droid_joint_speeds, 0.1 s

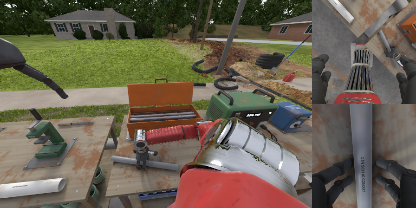R joints 17 51 -46 111 -133 84 104, 355 -291 22, 0 0 -100, -52 85 0, 45, tips 18 -30 147, 18 31 147, -18 31 147, -18 -30 146. L joints 126 6 -97 72 -56 98 -24, 471 -31 566, 0 0 -100, 0 -100 0, 126, tips 18 74 147, 18 -74 147, -18 -74 147, -18 74 147. Torso joints 589. Camera 71 -69 713, 53 -64 -55, -77 -63 0

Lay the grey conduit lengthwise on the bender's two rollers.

[0.00, 0.00, 0.00, 0.00, 0.00, 0.00, 0.00, 0.64, 0.000, 0.000, 0.000, 0.000, 0.000, 0.000, 0.000, 0.000, 0.000, 0.000, 0.000, 0.000, 0.00, 0.00, 0.00, 0.00, 0.00, 0.00, 0.00, 0.00, 0.000, 0.000, 0.000, 0.000, 0.000, 0.000, 0.000, 0.000, 0.000, 0.000, 0.000, 0.000, 0.000]
